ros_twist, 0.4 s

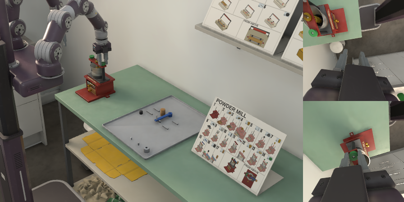R 490 17 1058, 0 0 -100, -98 18 0, 27. L 340 220 1142, -5 -13 -99, -94 34 1, 38. Base. Camera -819 -2027 2276, 54 66 -52, 78 -63 0

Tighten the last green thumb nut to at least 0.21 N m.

right_twist: {linear: {x: 0.000, y: 0.000, z: 0.000}, angular: {x: 0.02, y: 0.01, z: -0.53}}
right_gripper: {position: 0.000}
left_twist: {linear: {x: 0.000, y: 0.000, z: 0.000}, angular: {x: 0.00, y: 0.00, z: 0.00}}
left_gripper: {position: 0.038}
cmd_vel: {linear: {x: 0.000, y: 0.000}, angular: {z: 0.000}}
